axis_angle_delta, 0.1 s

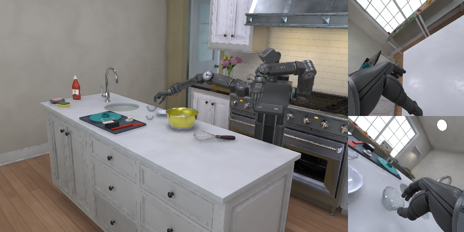R 115 -898 71, 28 -38 -88, 54 -70 47, 23, tips 13 21 104, 20 57 105, 6 57 105, -8 34 55, -18 33 50. L 571 -34 275, 0 0 -100, -100 0 0, 81, tips 13 10 103, 18 -89 104, 3 -90 105, -11 -90 102, -24 -88 86. Base. Camera 2339 239 711, -87 -39 -29, -41 91 2

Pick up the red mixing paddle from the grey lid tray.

right position: -0.2 0.5 2.3; rotation: 0.20 -0.69 0.69 0.3; thumb: 0.0 0.0 0.0; index: 0.0 0.0 0.0; middle: 0.0 0.0 0.0; ring: 0.0 0.0 -0.1; little: 0.0 0.0 0.0
left position: 0.0 0.0 0.0
base: 0.0 0.0 0.0
